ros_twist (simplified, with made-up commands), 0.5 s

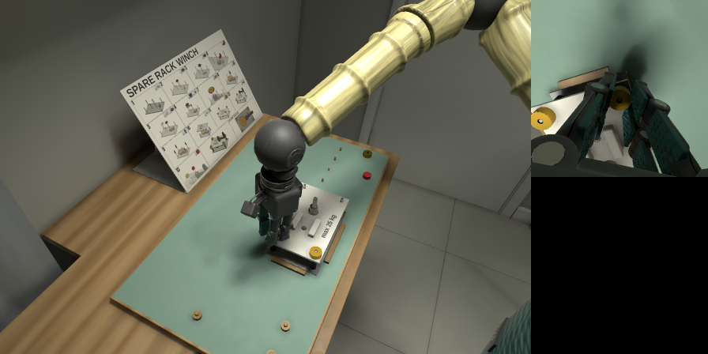R 615 70 90, 0 0 -100, 95 -30 0, 20. Camera 308 439 701, 49 -54 -69, -73 -69 2

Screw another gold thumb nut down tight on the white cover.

twist: {linear: {x: 0.000, y: 0.000, z: 0.000}, angular: {x: 0.00, y: 0.01, z: -2.06}}
gripper: {position: 0.012}
